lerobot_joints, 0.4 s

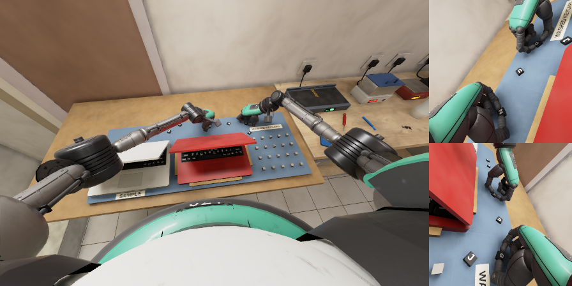R joints 41 32 -46 53 85 -54 -66, 546 -230 861, 1 -1 -100, 50 87 0, 8, tips 18 30 106, 19 62 107, 7 44 64, -10 42 57, -22 41 52. L joints 51 11 -78 57 39 -39 25, 550 -34 861, 0 1 -100, -85 53 0, 5, tips 18 -32 106, 18 -60 108, 6 -43 73, -10 -40 66, -21 -39 60. Torso joints 419. Base. Head -7 58. Camera 71 -8 1465, 53 -6 -85, -11 -99 0
{"right_j1.pos": 40.6, "right_j2.pos": 31.9, "right_j3.pos": -45.8, "right_j4.pos": 52.8, "right_j5.pos": 84.8, "right_j6.pos": -54.1, "right_j7.pos": -65.8, "right_grip.pos": 8, "right_thumb_x.pos": 17.7, "right_thumb_y.pos": 30.0, "right_thumb_z.pos": 106.3, "right_index_x.pos": 18.5, "right_index_y.pos": 61.8, "right_index_z.pos": 107.3, "right_middle_x.pos": 6.7, "right_middle_y.pos": 44.5, "right_middle_z.pos": 64.4, "right_ring_x.pos": -10.4, "right_ring_y.pos": 42.1, "right_ring_z.pos": 57.4, "right_little_x.pos": -21.5, "right_little_y.pos": 41.4, "right_little_z.pos": 52.0, "left_j1.pos": 51.5, "left_j2.pos": 10.6, "left_j3.pos": -77.6, "left_j4.pos": 57.5, "left_j5.pos": 39.4, "left_j6.pos": -38.7, "left_j7.pos": 24.9, "left_grip.pos": 5, "left_thumb_x.pos": 17.6, "left_thumb_y.pos": -32.0, "left_thumb_z.pos": 105.9, "left_index_x.pos": 18.4, "left_index_y.pos": -60.0, "left_index_z.pos": 107.6, "left_middle_x.pos": 6.5, "left_middle_y.pos": -43.1, "left_middle_z.pos": 73.5, "left_ring_x.pos": -10.0, "left_ring_y.pos": -40.3, "left_ring_z.pos": 65.7, "left_little_x.pos": -21.3, "left_little_y.pos": -39.3, "left_little_z.pos": 59.5, "t1.pos": 419.5, "forward.pos": 0.0, "left.pos": 0.0, "turn_left.pos": 0.0, "pan.pos": -6.5, "tilt.pos": 57.5}

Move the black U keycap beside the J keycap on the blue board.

{"right_j1.pos": 40.7, "right_j2.pos": 33.4, "right_j3.pos": -46.0, "right_j4.pos": 56.6, "right_j5.pos": 83.7, "right_j6.pos": -54.7, "right_j7.pos": -62.3, "right_grip.pos": 15, "right_thumb_x.pos": 17.7, "right_thumb_y.pos": 27.1, "right_thumb_z.pos": 106.3, "right_index_x.pos": 17.5, "right_index_y.pos": 68.4, "right_index_z.pos": 107.3, "right_middle_x.pos": 6.7, "right_middle_y.pos": 43.4, "right_middle_z.pos": 72.9, "right_ring_x.pos": -10.3, "right_ring_y.pos": 40.9, "right_ring_z.pos": 63.8, "right_little_x.pos": -21.5, "right_little_y.pos": 41.3, "right_little_z.pos": 55.6, "left_j1.pos": 51.5, "left_j2.pos": 10.5, "left_j3.pos": -77.6, "left_j4.pos": 57.1, "left_j5.pos": 39.6, "left_j6.pos": -38.6, "left_j7.pos": 24.7, "left_grip.pos": 1, "left_thumb_x.pos": 17.8, "left_thumb_y.pos": -36.2, "left_thumb_z.pos": 104.8, "left_index_x.pos": 19.0, "left_index_y.pos": -56.7, "left_index_z.pos": 105.7, "left_middle_x.pos": 6.5, "left_middle_y.pos": -43.1, "left_middle_z.pos": 69.3, "left_ring_x.pos": -10.0, "left_ring_y.pos": -40.3, "left_ring_z.pos": 61.4, "left_little_x.pos": -21.0, "left_little_y.pos": -39.3, "left_little_z.pos": 54.6, "t1.pos": 419.5, "forward.pos": -0.1, "left.pos": 0.0, "turn_left.pos": 0.0, "pan.pos": -6.4, "tilt.pos": 57.5}
